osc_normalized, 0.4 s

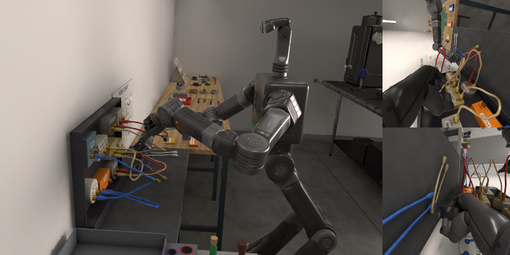R 619 -97 872, 67 27 -69, -37 93 0, 5, tips 17 33 106, 18 62 108, 6 43 74, -10 40 66, -21 39 60. L 520 219 1083, 71 -13 -69, 17 98 0, 13, tips 18 -27 106, 17 -67 107, 6 -43 75, -10 -41 66, -22 -39 59. Base. Camera 317 1442 1513, 2 -96 -29, -100 -4 4

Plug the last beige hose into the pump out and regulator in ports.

[-0.001, -0.002, -0.154, -0.009, 0.014, 0.000, 0.81, 0.002, -0.014, 0.001, 0.002, 0.013, 0.000, 0.000, 0.000, 0.000, 0.000, 0.000, 0.000, 0.000, 0.000, 0.000, 0.000, 0.000, 0.000, 0.000, 0.000, 0.000, 0.73, 0.000, 0.000, 0.000, 0.000, 0.000, 0.000, 0.000, 0.000, 0.000, 0.000, 0.000, 0.000, 0.000, 0.000, 0.000, 0.000, 0.000, 0.000]
